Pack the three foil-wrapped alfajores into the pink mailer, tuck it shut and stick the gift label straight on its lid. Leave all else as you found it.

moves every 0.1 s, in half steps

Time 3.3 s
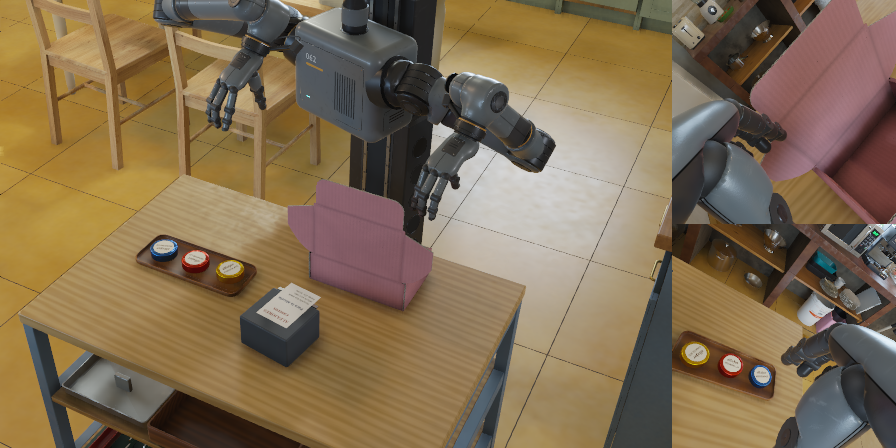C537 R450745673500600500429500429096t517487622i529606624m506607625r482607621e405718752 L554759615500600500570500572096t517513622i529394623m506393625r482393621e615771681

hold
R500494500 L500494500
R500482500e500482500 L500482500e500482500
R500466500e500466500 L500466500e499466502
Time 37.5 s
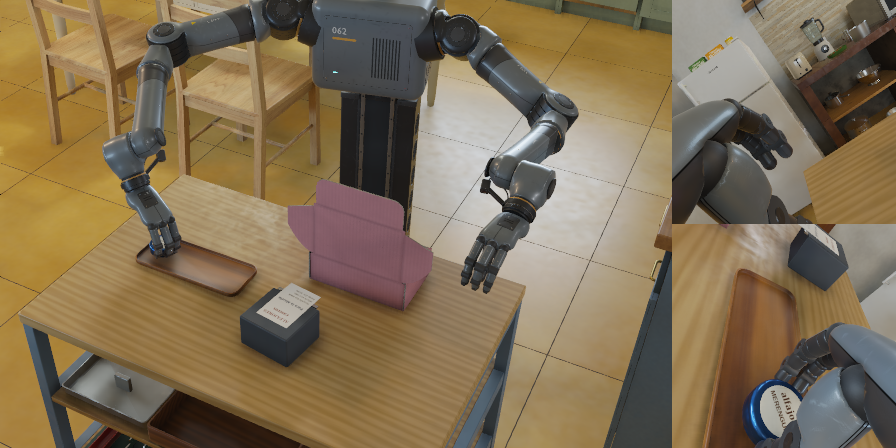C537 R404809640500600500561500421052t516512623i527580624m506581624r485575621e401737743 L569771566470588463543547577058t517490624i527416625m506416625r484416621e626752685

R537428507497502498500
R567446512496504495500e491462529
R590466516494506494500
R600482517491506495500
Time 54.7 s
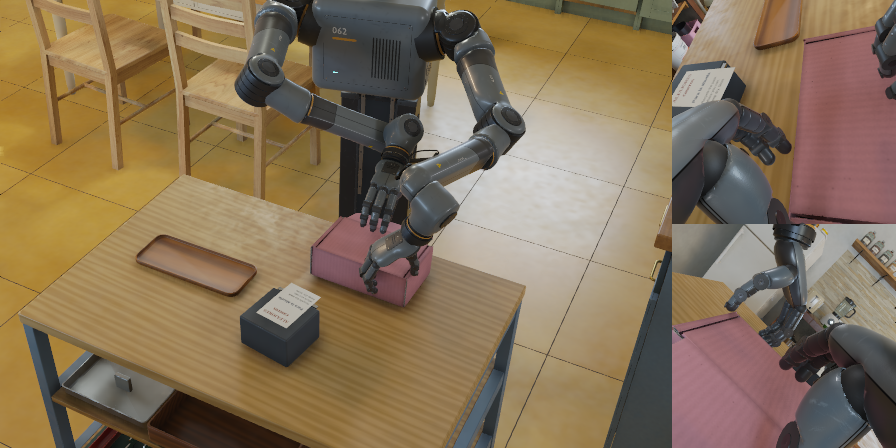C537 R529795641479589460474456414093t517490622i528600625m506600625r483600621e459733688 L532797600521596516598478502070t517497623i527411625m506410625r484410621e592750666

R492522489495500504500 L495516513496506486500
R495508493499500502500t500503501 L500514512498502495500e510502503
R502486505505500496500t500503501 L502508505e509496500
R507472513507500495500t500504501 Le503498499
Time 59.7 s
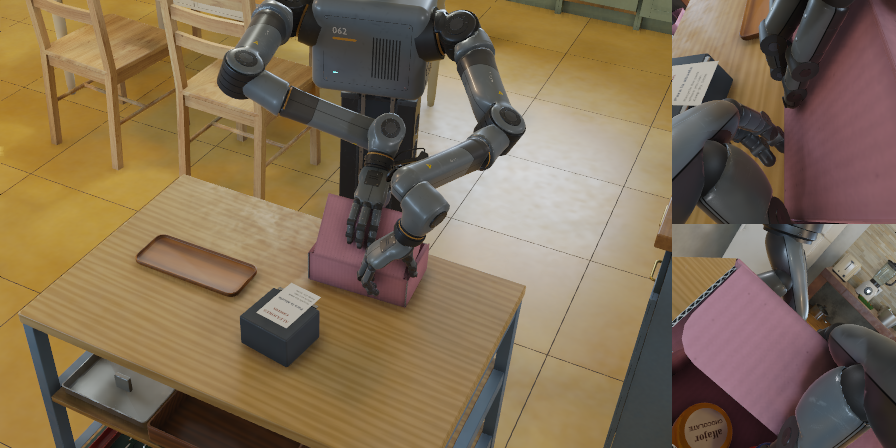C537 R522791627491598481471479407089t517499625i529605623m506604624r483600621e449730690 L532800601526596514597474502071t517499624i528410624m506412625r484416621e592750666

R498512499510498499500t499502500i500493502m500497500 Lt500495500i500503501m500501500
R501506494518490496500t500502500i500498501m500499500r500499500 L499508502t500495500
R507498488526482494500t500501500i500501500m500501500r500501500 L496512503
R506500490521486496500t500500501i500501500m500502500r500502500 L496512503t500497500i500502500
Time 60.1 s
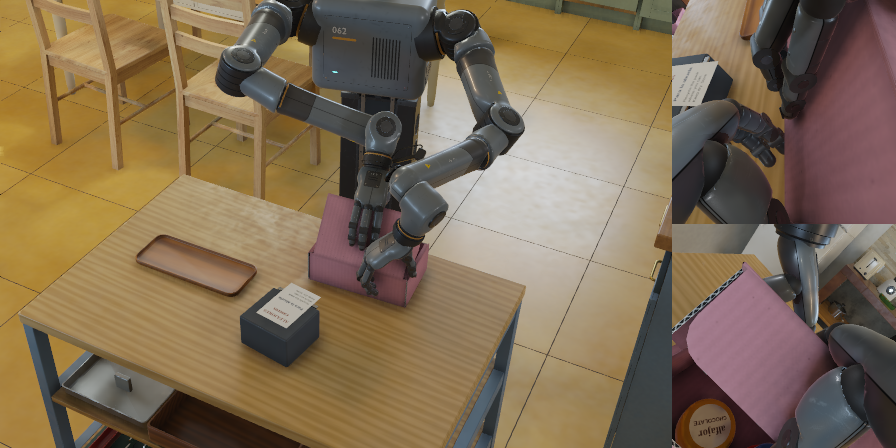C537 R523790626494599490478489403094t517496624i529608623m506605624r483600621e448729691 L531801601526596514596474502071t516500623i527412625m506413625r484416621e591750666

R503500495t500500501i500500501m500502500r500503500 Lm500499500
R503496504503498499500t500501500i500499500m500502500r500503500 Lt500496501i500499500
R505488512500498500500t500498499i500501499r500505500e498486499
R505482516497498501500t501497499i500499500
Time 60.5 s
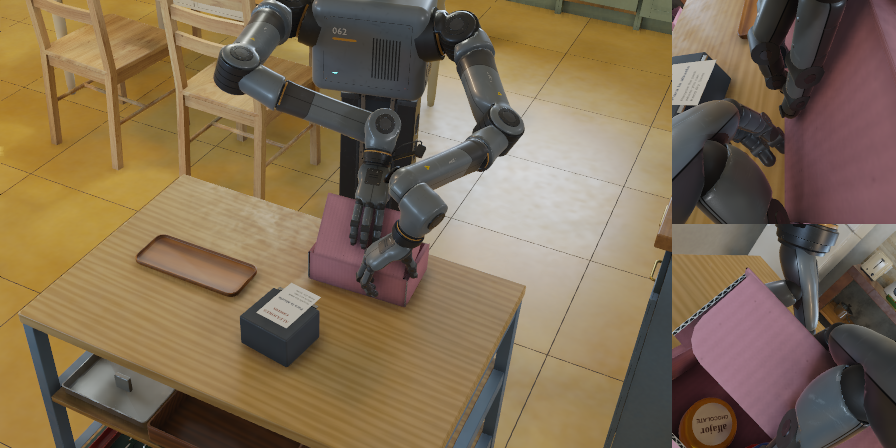C537 R523788627495599490479489403096t517490622i529609622m506607624r482605621e447728691 L531801601526595514596473501074t516502623i527411625m506412625r484416621e591750666

R504480521t500496499i500498501r500503500 Lt501493501i500501500
R505474524t500497499i500497501 Lt501489501i500504500m500501500
R506470526503500499500i500496502 Lt501489501m500502500
R505470524512500500500 Lt501498500i500498500m500498500r499493500
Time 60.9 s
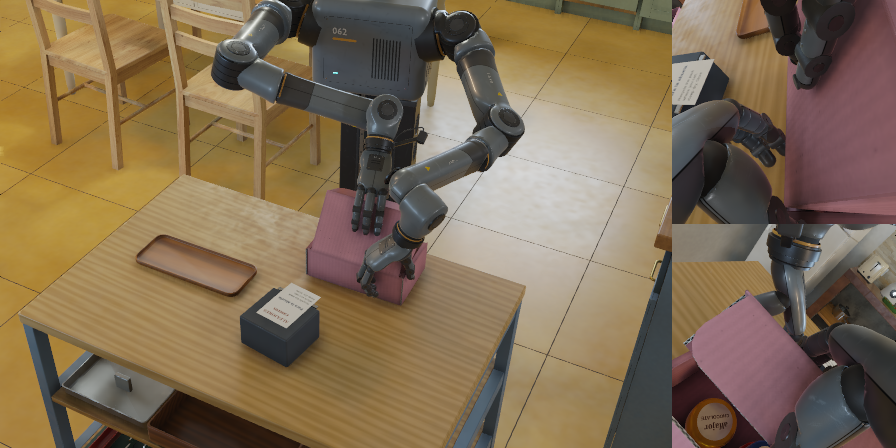C537 R524783632495599490479489403096t517485621i529609622m506607624r482607621e446725691 L531802602526595514596473501065t516495624i527414625m506413625r484416621e591750666

R505474516522500498500
R504484509522500498500i500496502 Lt500504499
Rt499503501 Lr500499500
Ri500496502 Lt500501500
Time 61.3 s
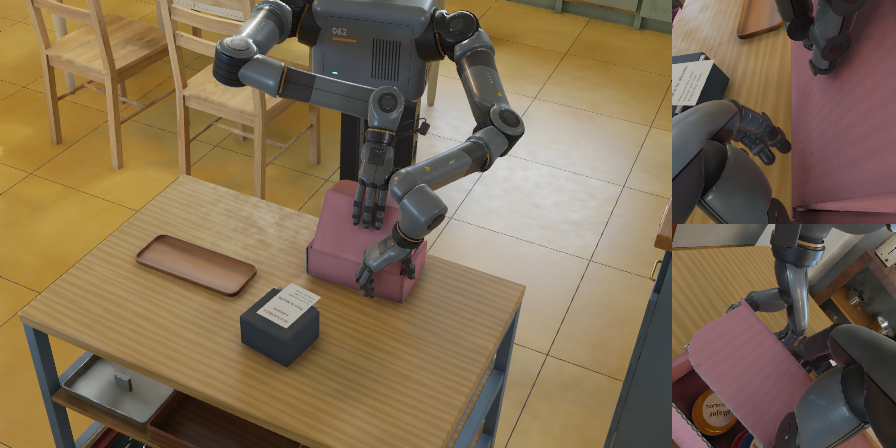C537 R525779634496600502479501402096t517484620i529608623m506607624r482607621e446723691 L531802602526596514596474501070t517497623i527410625m506410625r484410621e591750666

R500500500t499502500i499495502
R500498500507500499500t499500500
R498498499515498497500t499499499i499495502 L498500499
R497498496523498497500t499499499i499494502
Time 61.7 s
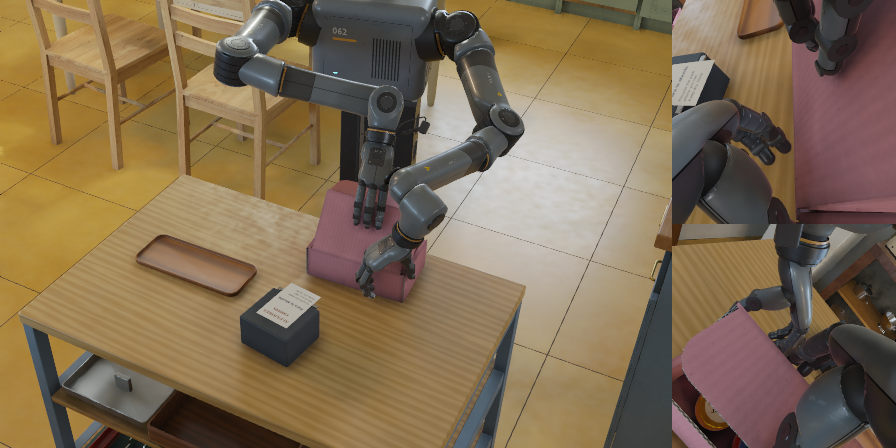C537 R525779634497600509479508403096t516482619i529605624m506607624r482607621e447723691 L531802601526596514596474501070t517497624i527410625m506410625r484410621e591750666

R497496498526498498500
R498494499519498499500t500501501
Rt501504502i500499500
Rt501504503
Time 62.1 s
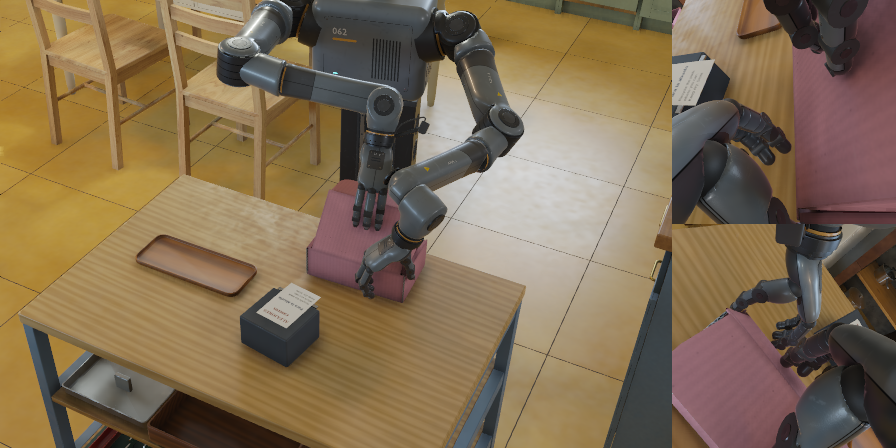C537 R525778634497598520480519404096t516483620i529603624m506607624r482607621e448723691 L531802601526596514596474501070t517497624i527410625m506410625r484410621e591750666

Rt501505503i500501500
hold
Rt501504502i500501500
Rt501504501
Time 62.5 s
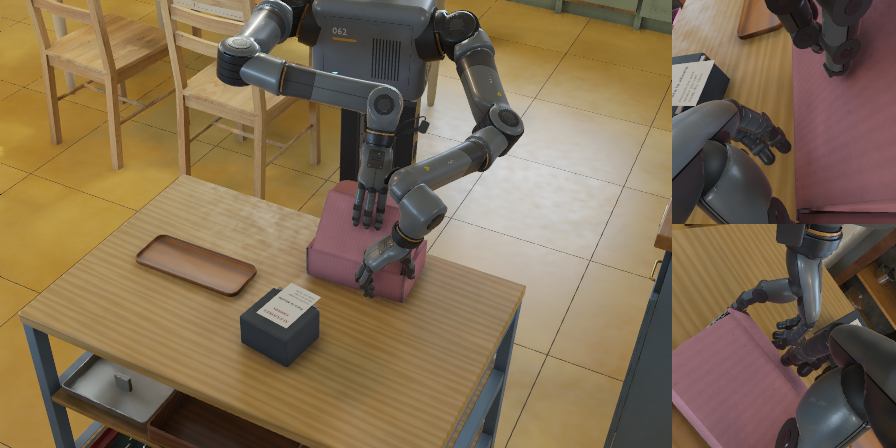C537 R525778635497598520480519404096t517486621i529605624m506607624r482607621e448723691 L531802601526596514596474501070t517497624i527410625m506410625r484410621e591750666

hold
Ri500501499
hold
Rt500503501
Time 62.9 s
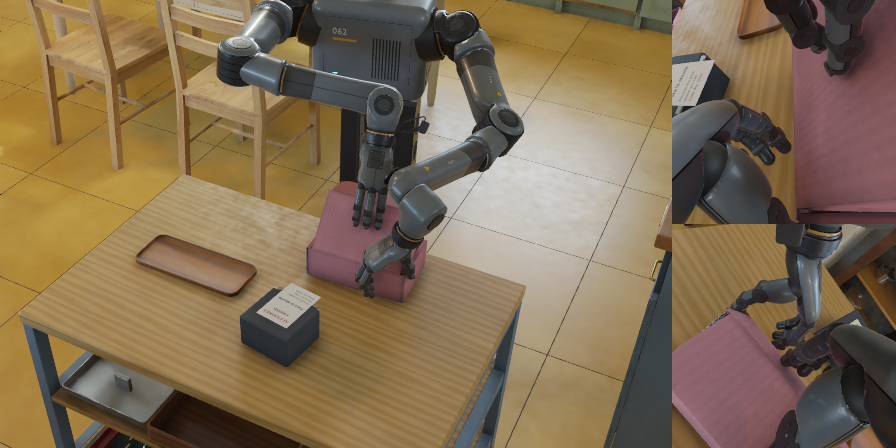C537 R525778634497598520480519404096t517488622i529603624m506607624r482607621e448723691 L531802601526596514596474501070t517497624i527410625m506410625r484410621e591750666

Ri500503499
Rt500502500 L499494502
Rt500500499i500504499 L497482505500498500500
Rt499499499 L494480510500494500500
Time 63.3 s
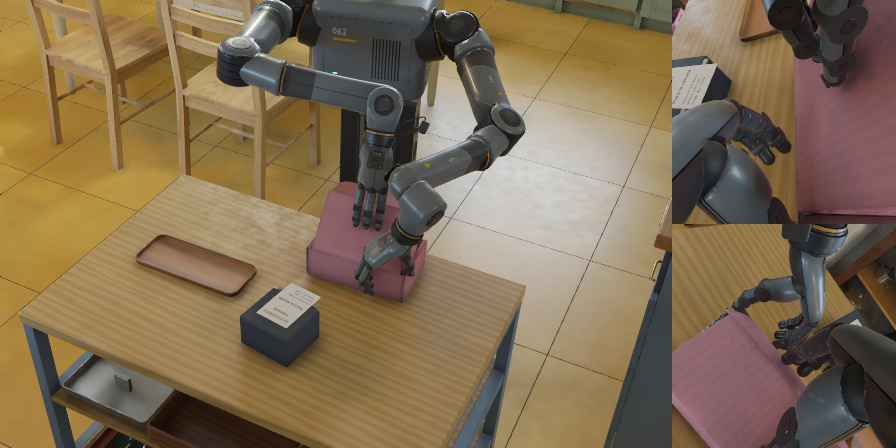C537 R525778634497598520480519404096t517488621i529606623m506607624r482607621e448723690 L531799602526596514596474502070t517497624i527410625m506410625r484410621e592750666

Rt499497499i500501500 L492490518500490500500
Rt499498500 L494504519502490501500
Rt500500501i500499500 L499510513
L502510508t500499500
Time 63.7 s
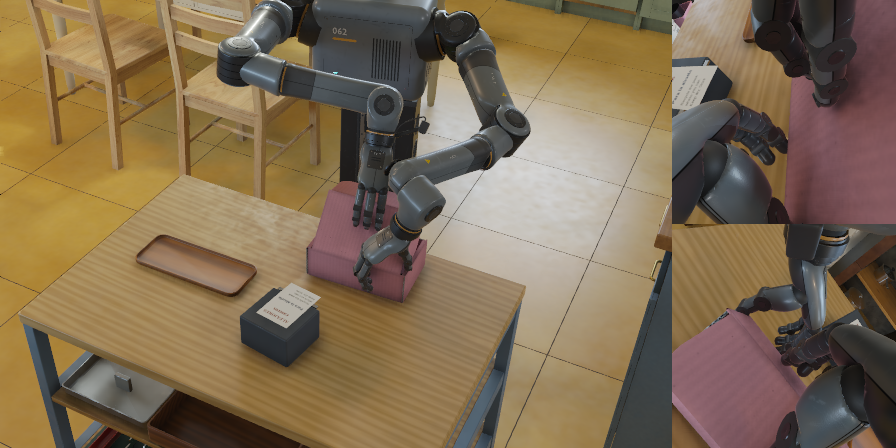C537 R525778634497598520480519404096t517486621i529604624m506607624r482607621e448723690 L530800605525596516596474507071t516498623i527410625m506410625r484410621e595752667

hold
hold
R508506502495488502500i500504499 L499508502500500500500
R513514505488474505500 L499510502t502498500
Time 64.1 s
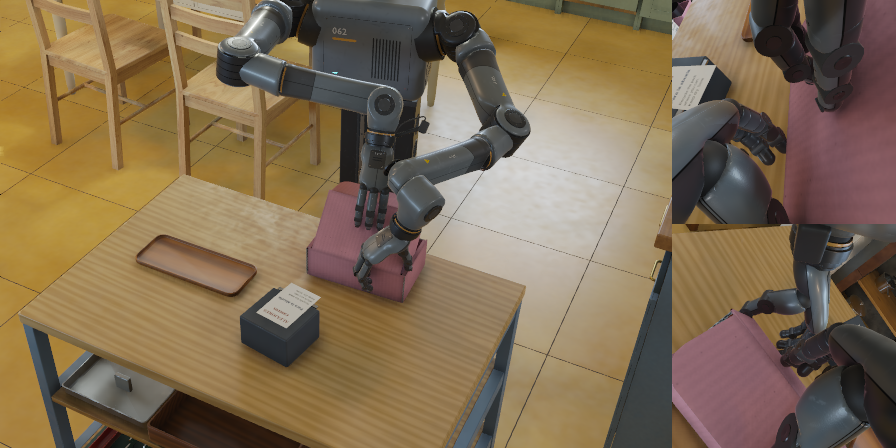C537 R526779635495598517486516402096t517486621i529605624m506607624r482607621e448723691 L530800605525595516596473507072t516498623i527410625m506410625r484410621e595752667

R510520503481474505500t500502501i500504499
R504522500477478503500i500502499 Lt502496501
R503524499479474504500
R502522497482470508500t500502500e486502504
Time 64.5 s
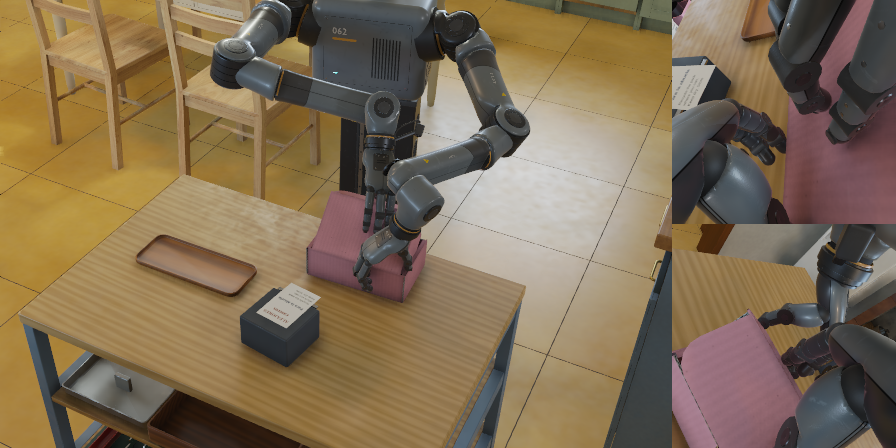C537 R526783634490599501503502400096t517486622i529606623m506607624r482607621e445725692 L530800605526595516596473507072t516498623i527410625m506410625r484410621e595752667

R503520495483470511500i500502499e491498504 Lt503495501e503502502
R502518492483470511500e489498503
R499518493483470514500
R498516495483472514500
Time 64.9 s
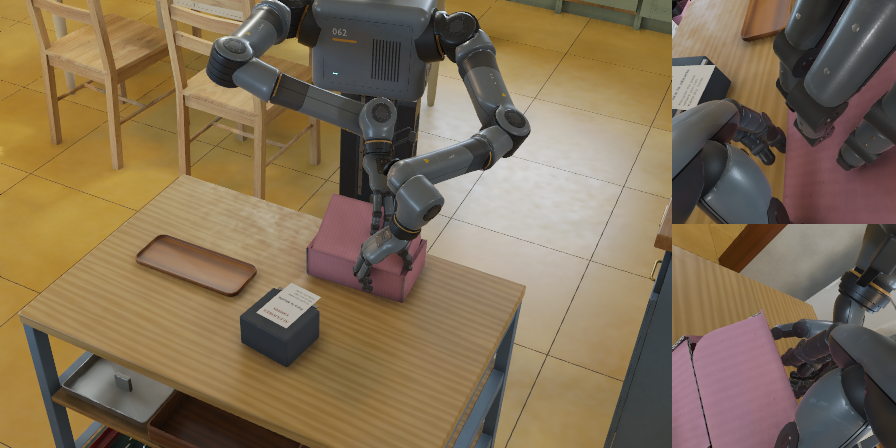C537 R527786633481597482528488405096t519487621i529605624m506607624r482607621e443724692 L530800605526595515596473507071t516498624i528410625m506410625r484410621e595752667

R498512495488474514500t498502501 Lt503495501
R497512496490476513500t497502501 Lt503494500
R497508496495486509500i500504498
Rt496504501
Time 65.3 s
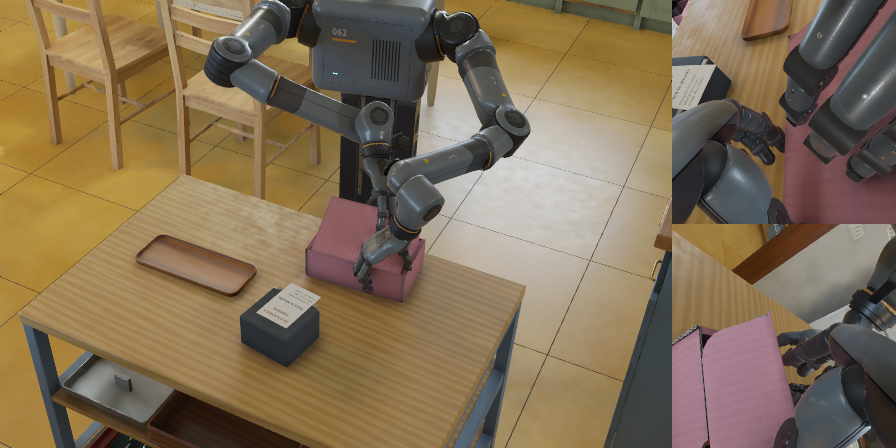C537 R526788632477594474541485410096t519485621i529605624m506607624r482607621e442724693 L530800605526595515596473508071t517497623i528409625m506410625r484410621e595752667

Rt496505501 Li500501500
Rt495505501
R497502496
R497500494500496500500t496505501 Lt502494501i500502500
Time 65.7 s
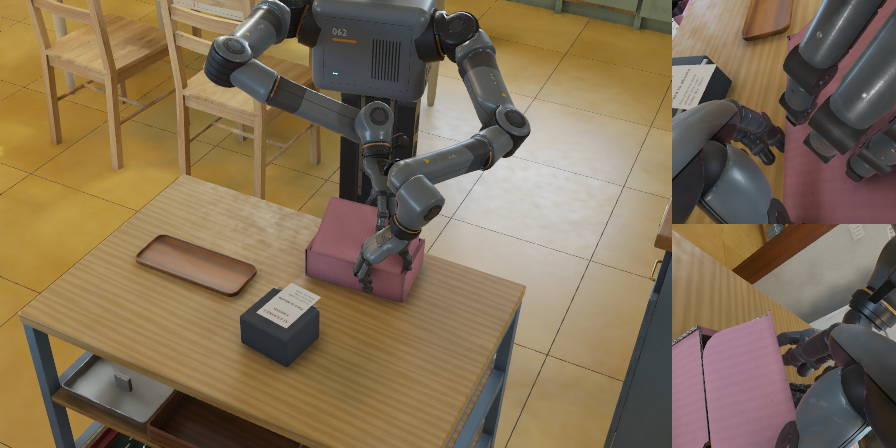C537 R526788632477594473541485410096t517486621i529605624m506607624r482607621e442724693 L530800605526595515596473508071t517497623i528409625m506410625r484410621e595752667

R497498489500494500500t496506501i500504498
R497498489501492503500 Lt501494501
R499500490501490503500t497507502i501505498
R502504492503488504500 L501510503
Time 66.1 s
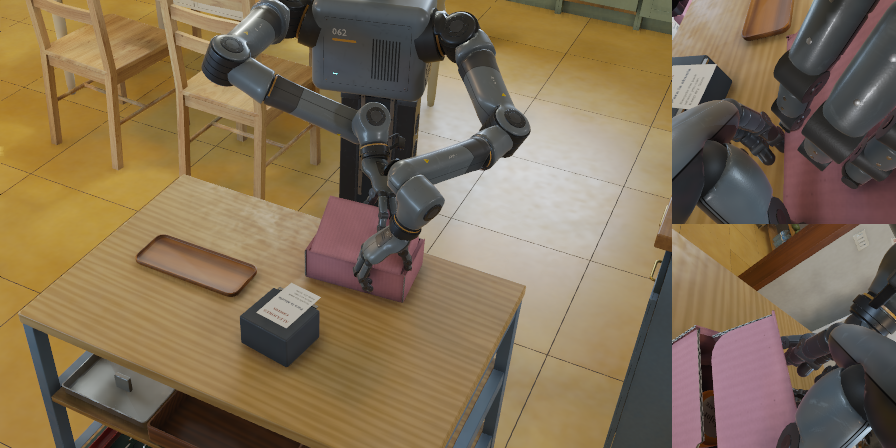C537 R526788631477593472547485413096t516486621i529607623m506607624r482607621e441723693 L530800605526595515596473508071t517497624i528409625m506410625r484410621e595752667

R505508496503490504500t497507502
R504508500503494504500t498508502 Li500503500
R503510502503494504500i500501499
R505512503503496502500t498508502i500500499
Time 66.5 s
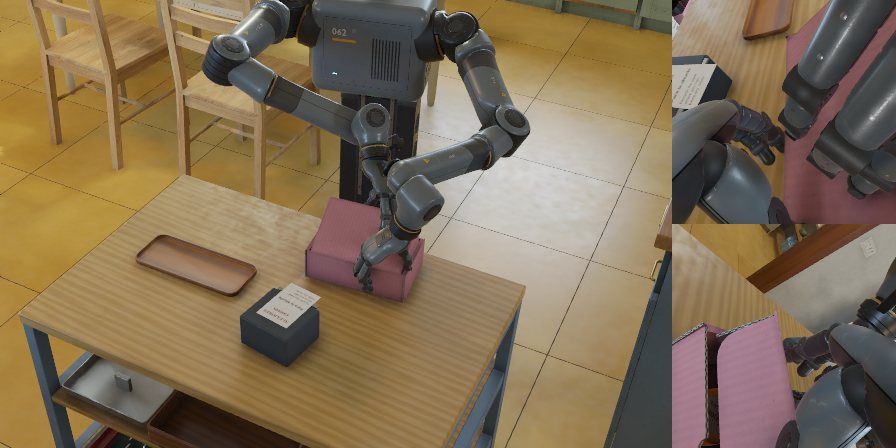C537 R526788631476593472550486414096t517488622i529609622m506607624r482607621e441723693 L530800605526595515596473508071t517498624i527410625m506410625r484410621e595752667

R506514506503500502500i500499500 Lt500493501
Ri500499500e507494495
Lt500492501
hold
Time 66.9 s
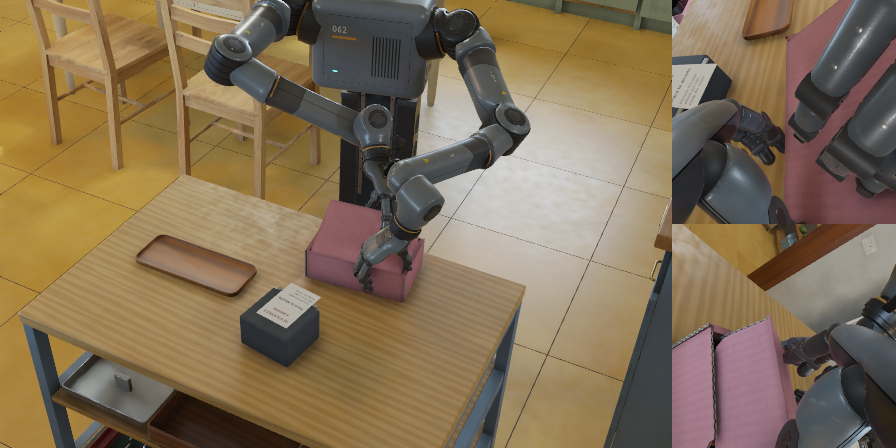C537 R527790632476593472549487414096t517489622i529607623m506607624r482607621e442723693 L530800605526595516596473508071t517497624i527410625m506410625r484410621e595751667

R501504498503498502500 Lt500492500
Rt497507501i500500499
hold
Ri500501499 Lt500492500
Rt497505501i500501499
Rt497504500i500501499
Rt497503500i500501499
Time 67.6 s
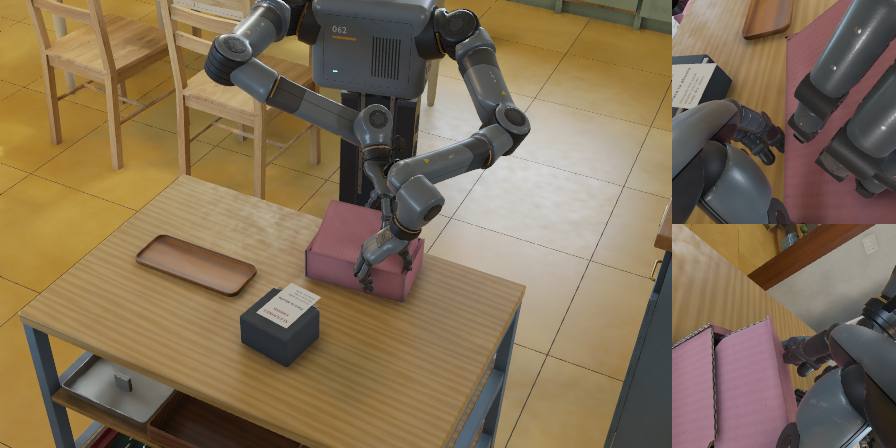C537 R527790632476593473549487414096t517489622i529607623m506607624r482607621e442723693 L530800605526595516596473508070t517497623i528410624m506410625r484410621e595751667

Ri500501499
Ri500502499 Lt499492501
Rt496504501 Lt499491501i500502501
hold
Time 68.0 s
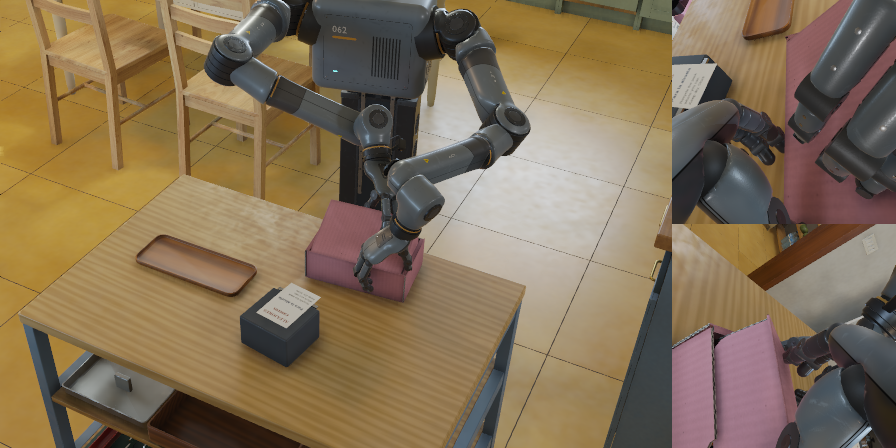C537 R527790632476593473549487414096t517489622i529607623m506607624r482607621e442723693 L530800605526595516596473508070t517497624i528410625m506410625r484410621e595751667

hold
Li500503500
Rt496504500i500502498
hold
Ri500503498
hold
Lt499491500
R499504497
hold
hold
hold
hold
Li500503500
hold
hold
hold
Lt500491500
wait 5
Li500504500
hold
hold
hold
hold
Lt499491501
hold
hold
Ri500501499
Ri500501499
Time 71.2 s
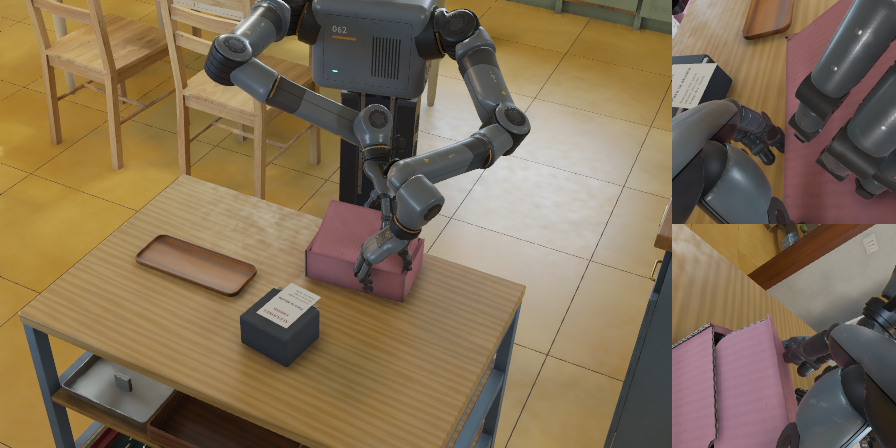C537 R527790632476593473549487414096t517489622i529608623m506607624r482607621e442723693 L530800605526595516596473508070t517497624i527410625m506410625r484410621e595751667

Ri500501499
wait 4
R503506499506494501500
R506508501509490500500
R506510506512494500500 Li500503501
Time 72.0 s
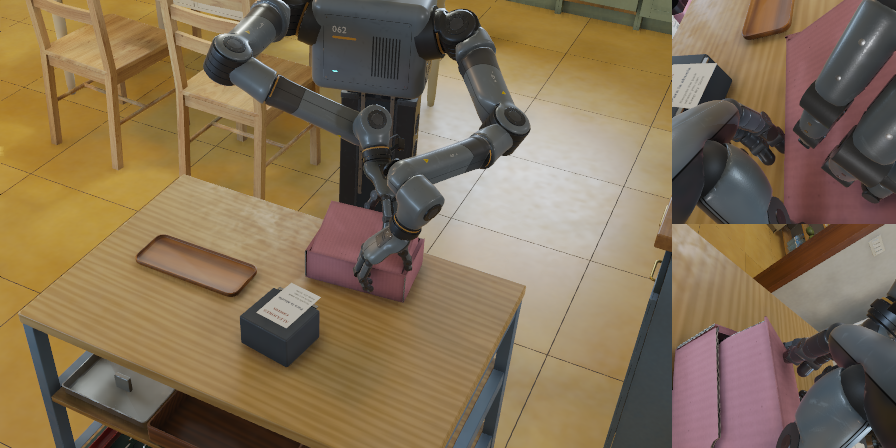C537 R528790632477594474551489414096t517489622i529608623m506607624r482607621e442723693 L530800605526595516596473508070t517497624i527410624m506410625r484410621e595751667

R505510512513500498500
R503508515514502496500i500501499
R498508520515504494500
R497508521515504494500t502497501i500502499
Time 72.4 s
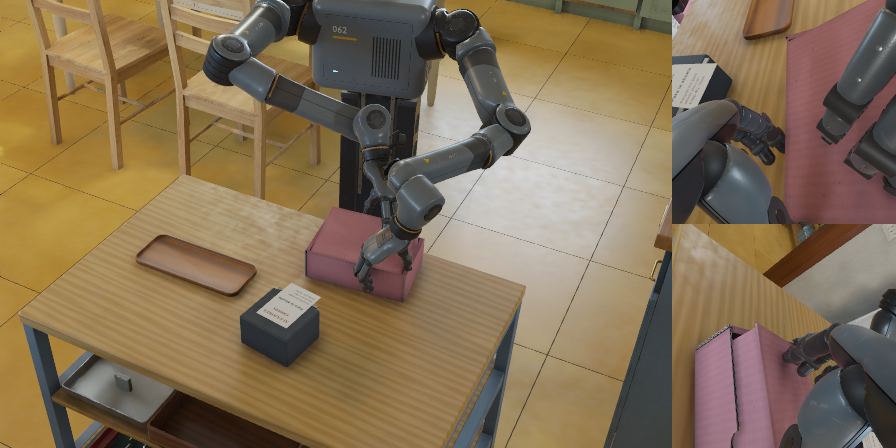C537 R528792637480597484548496412096t513492622i529608623m506607624r482607621e441723693 L530800605526595516596473508070t517496624i527410625m506410625r484410621e595751667

R497510521517502494500t503495500 Lt499491500
R498512515519500490500t503496500 Li500503500
R499514511519500490500
R498514503518500492500
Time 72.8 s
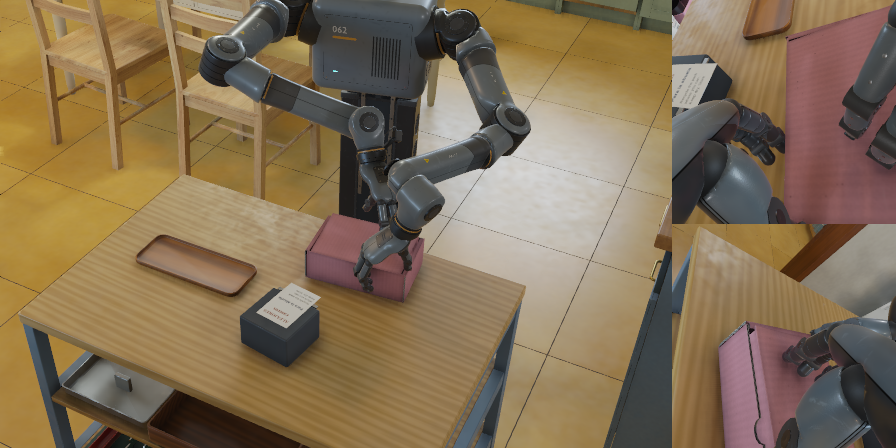C537 R528794640487599498547504412096t516487622i529608623m506608624r482607621e439724694 L530800605526595516596473508069t517496624i527410625m506410625r484410621e595751667

R500512500513500493500i500501499 L499508502t499491500
R500508500506500497500m500499501 L502494497i500503500
R500502500i500501500 L504478493
R500478500i500501500 L506466490t500495500
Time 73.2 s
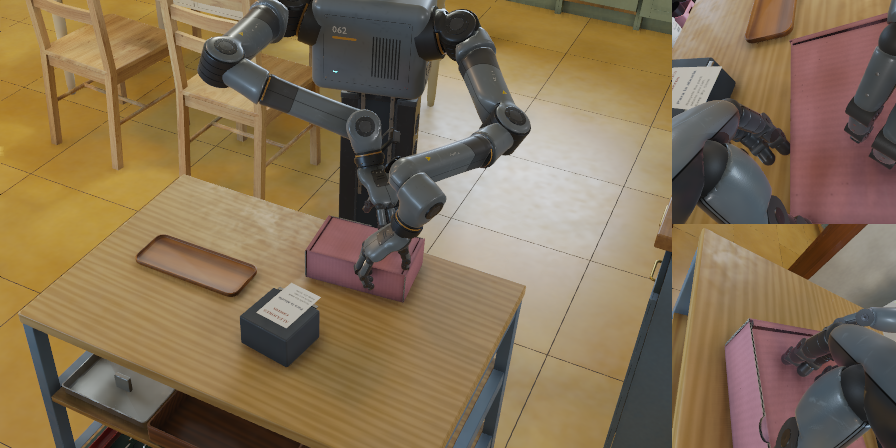C537 R528795640489599502547507412096t517487622i529607623m506607625r482607621e438725695 L530797604525595516596473508060t516488624i527413625m506410625r484410621e595750667

R500458500e499468502 L507462488t500505500i500500499e499492497
R500466500i500499500 L504460489t501508500i500498500e497486494
L503462490i500497500
L502478492
